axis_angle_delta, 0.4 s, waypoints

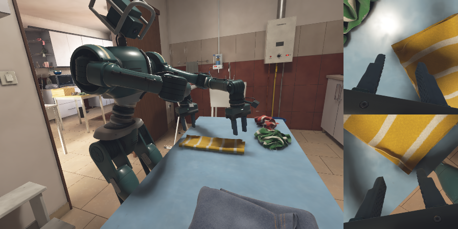R 291 129 868, 6 8 -100, -65 -75 -9, 47. L 545 122 868, 11 1 -99, -65 -75 -8, 47. Base. Camera 573 -694 1172, -40 88 -25, 91 40 -8

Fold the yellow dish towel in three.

right position: -0.5 -3.0 -0.2; rotation: -0.01 0.02 -1.00 26.1
left position: 0.4 -2.9 0.0; rotation: 0.03 0.21 -0.98 26.7
base: 0.0 0.0 0.0
